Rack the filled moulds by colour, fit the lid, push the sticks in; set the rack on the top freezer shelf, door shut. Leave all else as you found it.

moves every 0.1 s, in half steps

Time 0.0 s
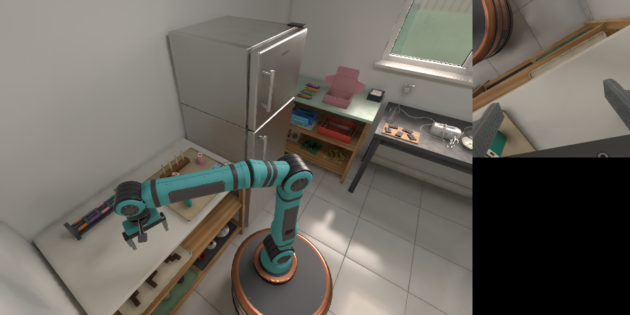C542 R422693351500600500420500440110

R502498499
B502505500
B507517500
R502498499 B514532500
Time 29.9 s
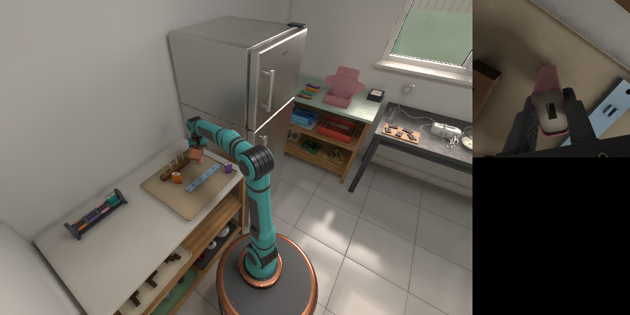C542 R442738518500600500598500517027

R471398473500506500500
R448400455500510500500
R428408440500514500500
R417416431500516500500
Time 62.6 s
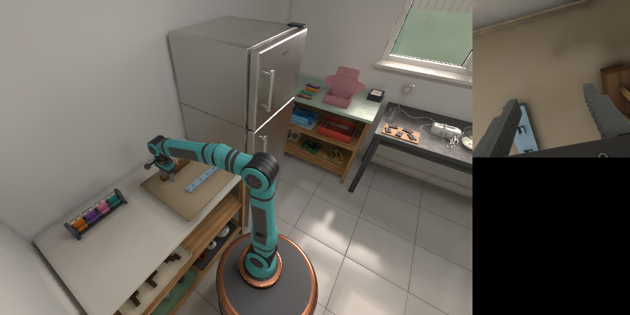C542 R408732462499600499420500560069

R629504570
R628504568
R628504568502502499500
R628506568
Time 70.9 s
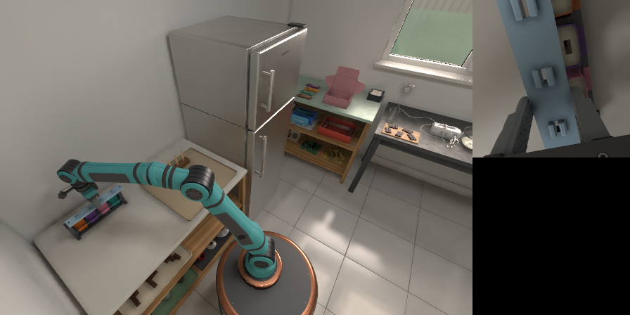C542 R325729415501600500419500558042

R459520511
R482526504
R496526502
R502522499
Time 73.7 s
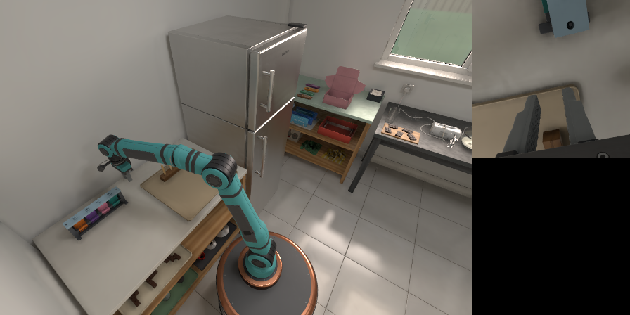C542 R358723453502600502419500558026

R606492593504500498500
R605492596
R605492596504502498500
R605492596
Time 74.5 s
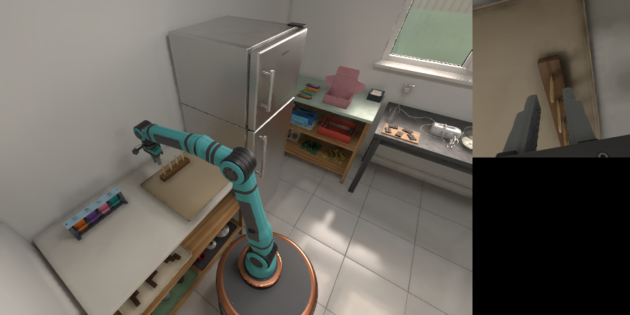C542 R389722482503600504419500559026

R528496525
hold
hold
hold
hold
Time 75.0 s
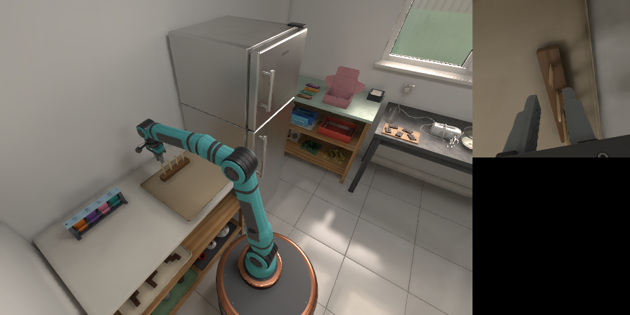C542 R392722484504600504419501559026

R501512497
R500526496501500502500
R501542497
R502546499
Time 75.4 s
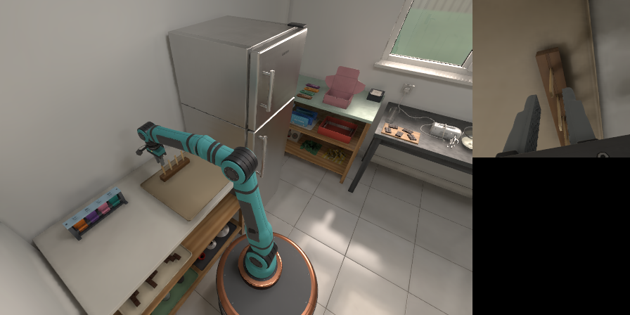C542 R391726484503600505419500559026

R503542501
R503534501
R502518499
R502508499
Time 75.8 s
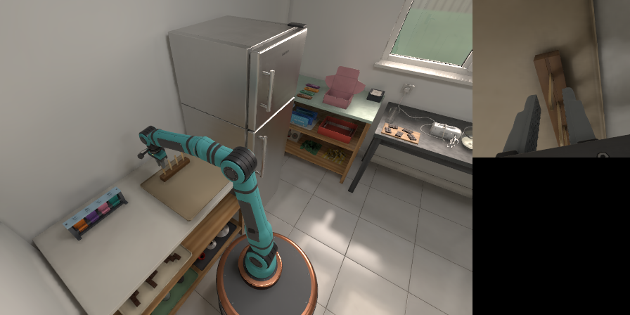C542 R391732484503600505419500559026

hold
R503498501500500500474
hold
hold
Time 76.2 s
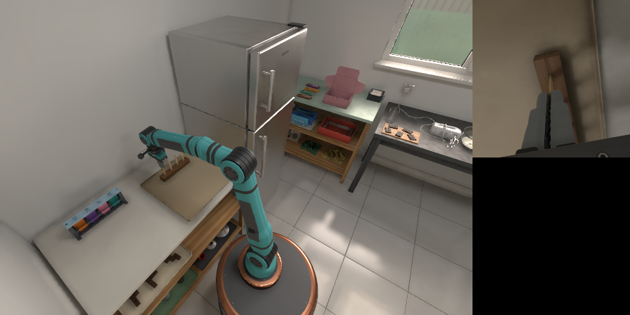C542 R391732484503600505419500559002

hold
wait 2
R501480497
R501462497
R501434497
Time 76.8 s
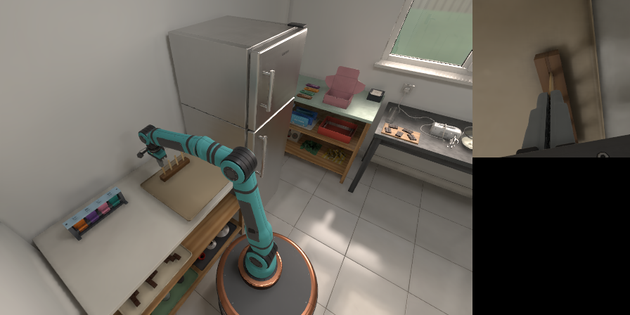C542 R391729484503600505419500559002

R499416494
R484404479
R464400459
R440408439
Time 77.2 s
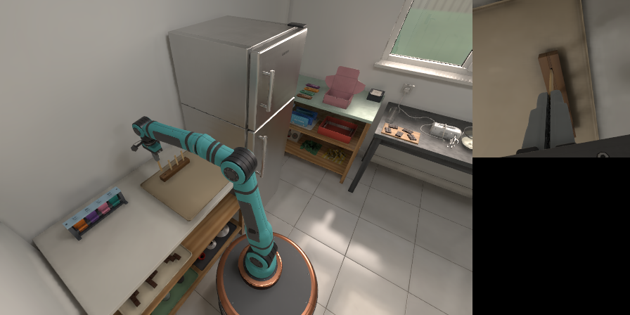C542 R388714480503600505419500559002

R425420424498500501500
R417436414
R412448410497500503500
R408462405
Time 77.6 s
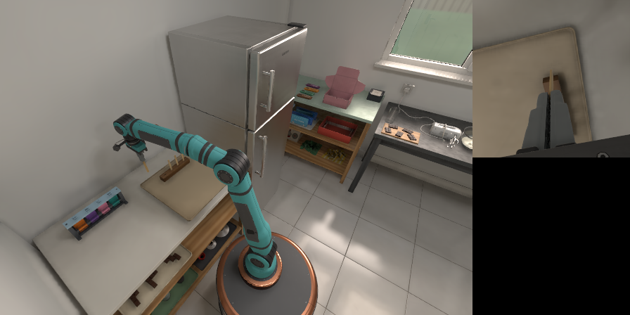C542 R374703466503600504419500559002

R407474403
R405486402
R405494402496500502500
R405496402
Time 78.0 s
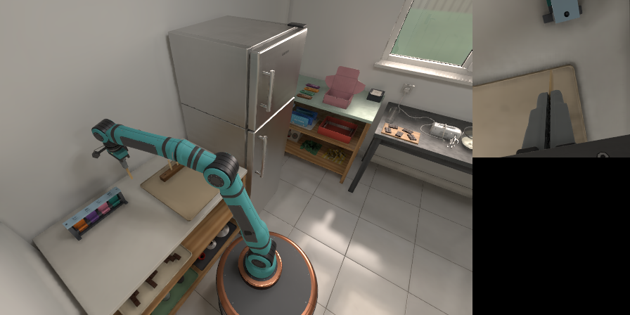C542 R357701450502600504419500559002

R406498401
R406496401496498502500
R406498399
R404498400
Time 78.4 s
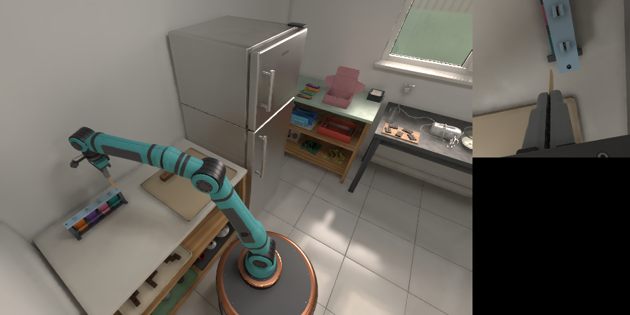C542 R341701434502600502419500558002

R405498402497500503500
R405496402
R406496401
R406498401
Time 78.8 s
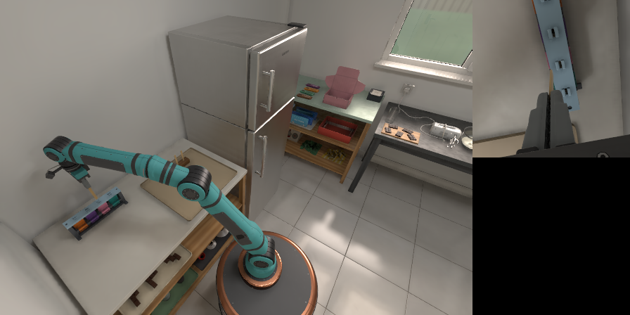C542 R325701417501600502419500559002

R406500401498500501500
R411508408496500502500
R420516417
R440518437
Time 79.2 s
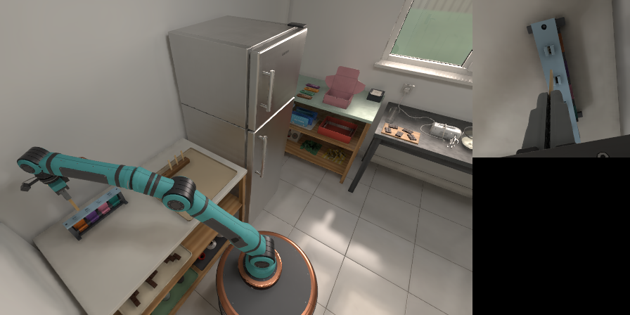C542 R310703403500600501419500559002

R461516456
R481508478
hold
hold
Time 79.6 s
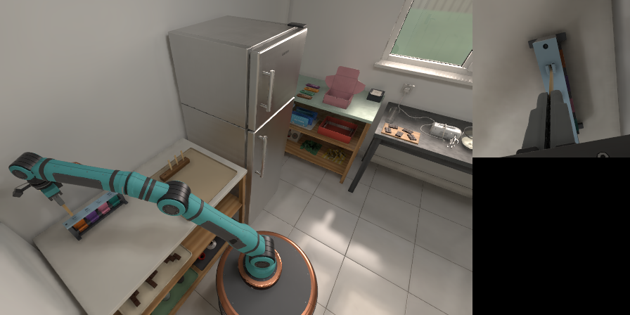C542 R306705398500600500419500559002

hold
R502508499
R504518498
R504524498
R504522498
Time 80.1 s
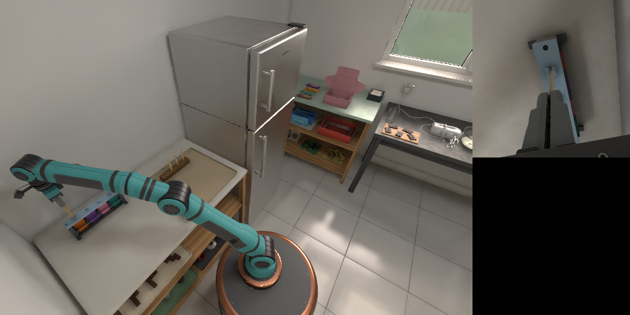C542 R306708398500600500419500559002

R504520498
R504520498
R504528498
R502538499
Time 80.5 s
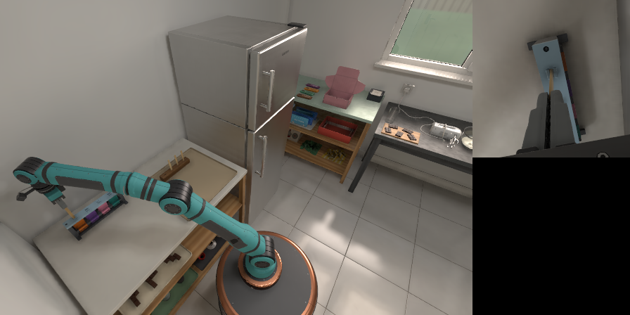C542 R306711398500600500419500559002

R500554500
R500560500
R499564498
R502564499
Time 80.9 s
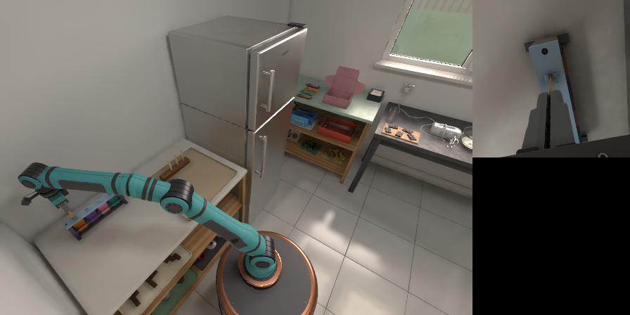C542 R306719398501600500419500559002

R501558497
R501552497
R501542497
R501536497
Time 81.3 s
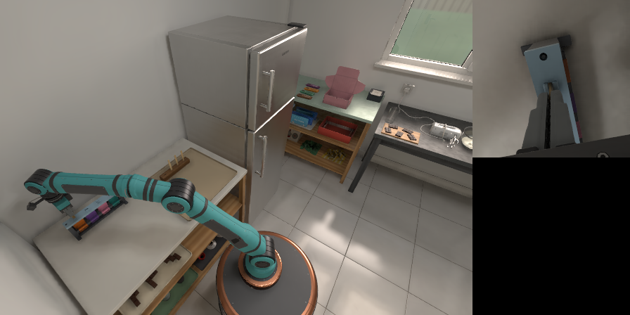C542 R306727398500600500419500559002

R502524499
R502514499
hold
hold
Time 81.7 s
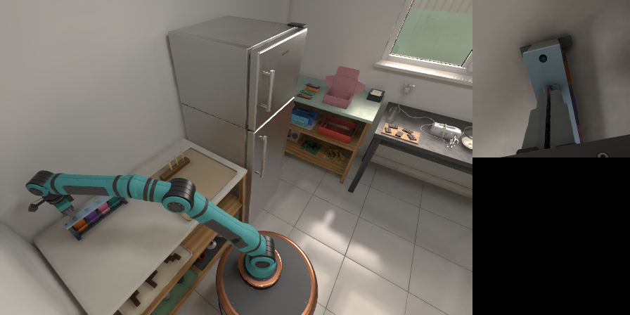C542 R306729398500600500419500559002

R502512499498498501524
hold
hold
hold
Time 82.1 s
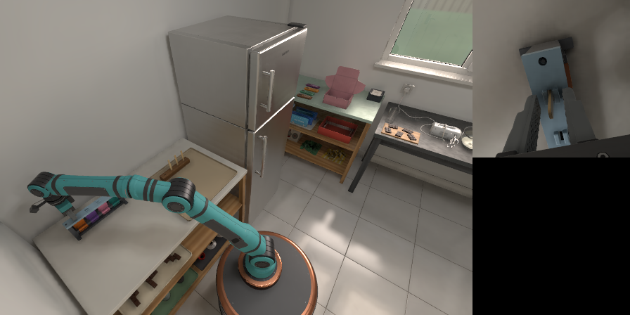C542 R306731398500600500418500558026

R504484498
R502472499
R502446499
R503420501
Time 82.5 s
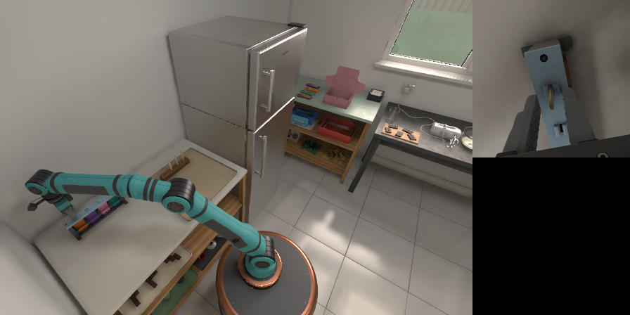C542 R306726398500600500418500558026

R518410516
R542420541502500499500
R568446566
R585472585
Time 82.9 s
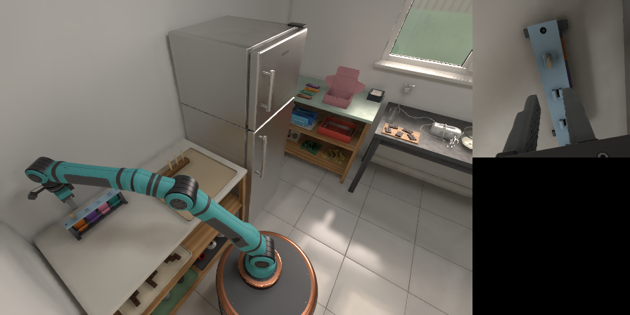C542 R313715405500600500418500558026

R594490594
R595500596502502499500
R597502597
R597502597
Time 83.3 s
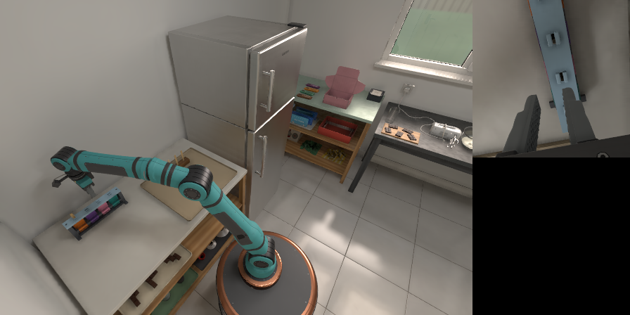C542 R328715421500600501419500558026

R597502597502500499500
R597500597
R597502597504500498500
R597502597
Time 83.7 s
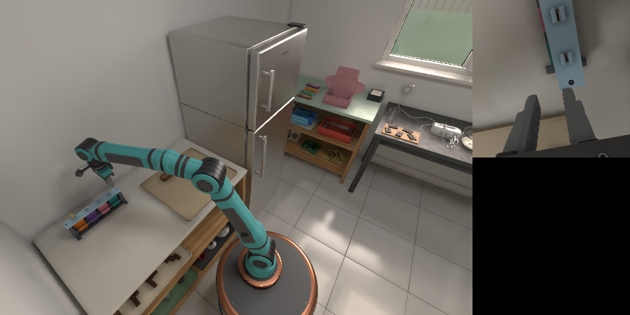C542 R343716437501600501419500558026

R597502597
R597502597
R597502597501500497500
R597502597
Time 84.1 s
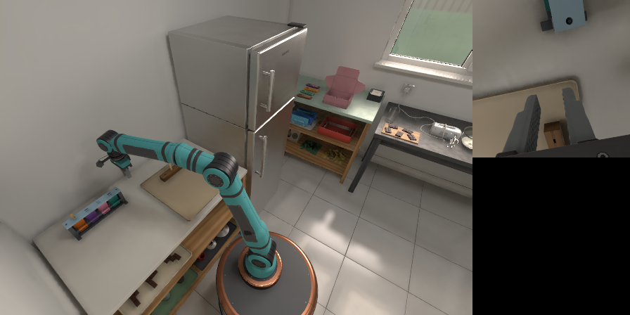C542 R359717454501600502419500558026

R597502597503500497500
R595502598
R596502595
R596502595
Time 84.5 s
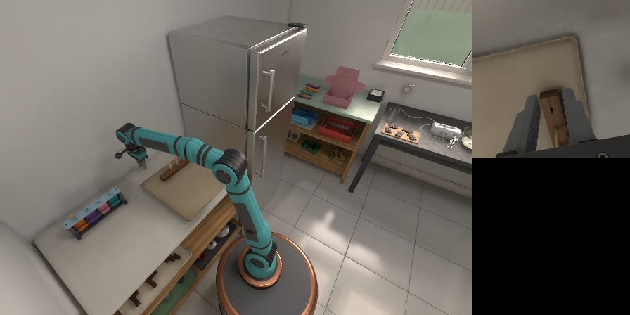C542 R375718470502600502419500558026

R597504597
R597504597504500498500
R594506594
R586510587
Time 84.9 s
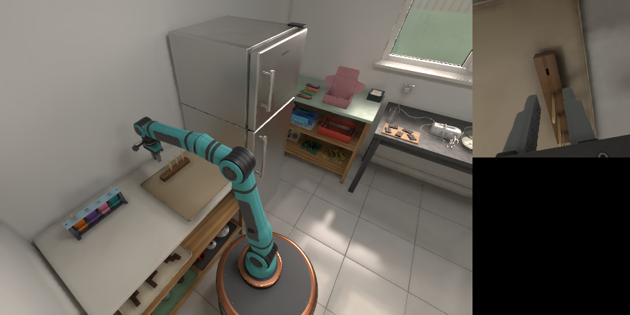C542 R390719486503600503419500558026

R573512573
R554512553
R533508531
R517502514502502499500
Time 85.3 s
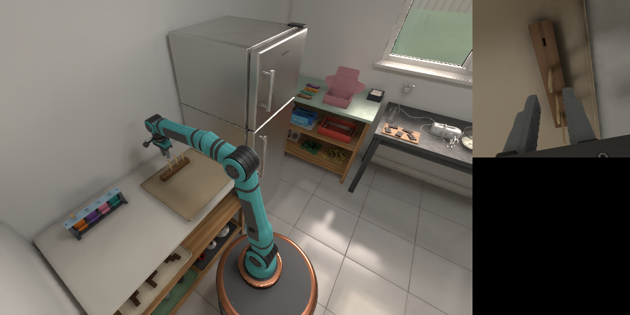C542 R398721494503600504419500558026

hold
hold
R502498499
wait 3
R502512499
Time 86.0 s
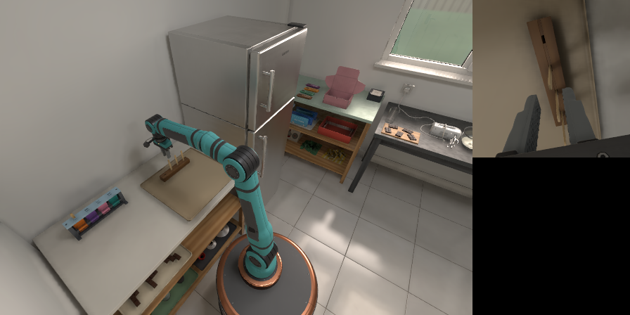C542 R399721495503600504419500559026

R503528497
R503544497501498502500
R504550498
R504544500
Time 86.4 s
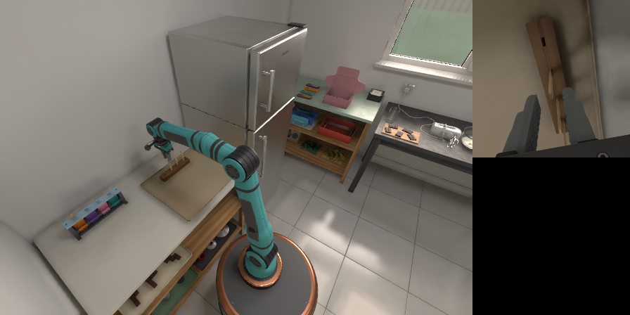C542 R399727494503600505419500558026

R503536501
R503520501
hold
hold
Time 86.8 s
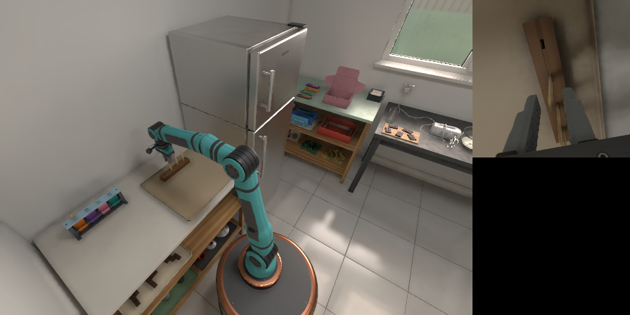C542 R399732495503600505419499558026

R502496499502500499474
hold
R502498499
hold
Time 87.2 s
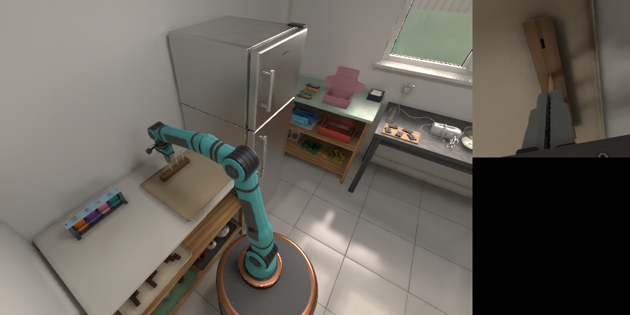C542 R399732495503600505419499558002

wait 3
R502482499
R501462497
R501436497
R497418493
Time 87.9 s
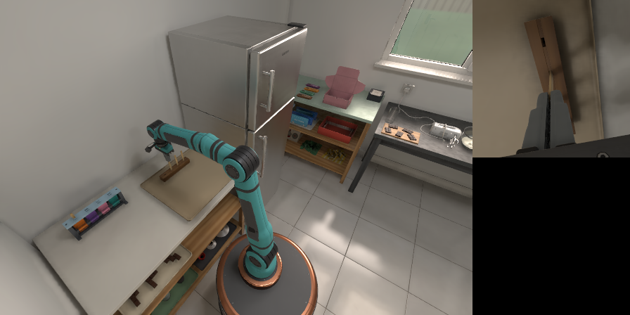C542 R399728494503600505419499558002

R483406481
R466402462498500501500
R444408442
R428420427
